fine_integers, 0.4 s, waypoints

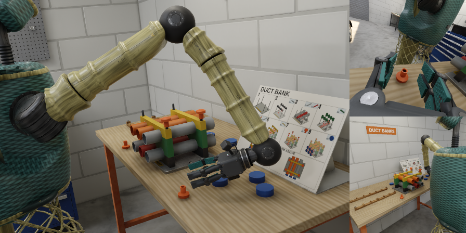R 403 -557 77, -71 65 -27, 67 74 2, 58. Base. Camera -202 -1313 526, 57 78 -25, 79 -61 -10
40274,-55671,7651,-6631,-17518,-5304,5778,0,0,0

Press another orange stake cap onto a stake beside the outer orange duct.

40218,-55604,7377,-6776,-17536,-5136,5778,16,2,5
